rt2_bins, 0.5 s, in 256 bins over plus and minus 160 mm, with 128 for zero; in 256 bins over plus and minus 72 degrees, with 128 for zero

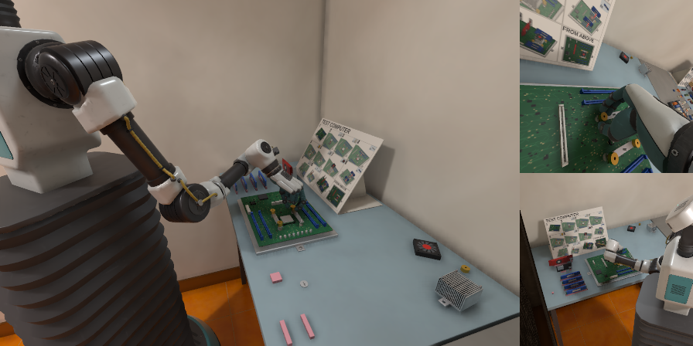R 417 -448 56, -1 -3 -100, 3 -100 3, 18, tips 14 30 124, 24 62 125, 6 64 125, -10 42 56, -22 42 51. Base. Camera -276 -680 510, 81 42 -41, 43 -90 -6

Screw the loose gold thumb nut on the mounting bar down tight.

0 127 127 127 128 128 225 201 129 127 128 128 129 128 128 128 128 128 126 133 127 127 133 128 128 128
